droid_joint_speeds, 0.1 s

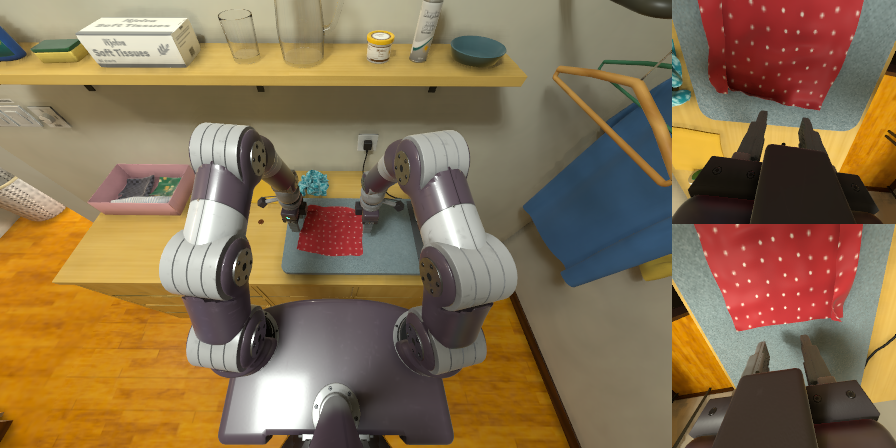R joints -12 24 34 91 -2 29 -76, 449 -108 997, 4 -1 -100, 100 0 4, 46. L joints -7 29 25 98 0 26 -90, 453 141 997, 4 -1 -100, -99 12 -4, 46. Torso joints 813. Base. Head 0 57. Camera 13 0 1675, 54 0 -84, 0 -100 0

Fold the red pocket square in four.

[-0.15, -0.20, 0.22, 0.33, -0.03, -0.35, 0.18, 0.51, -0.03, -0.07, 0.13, 0.20, 0.06, -0.15, -0.14, 0.51, 0.000, 0.000, 0.000, 0.00, 0.00, 0.00]
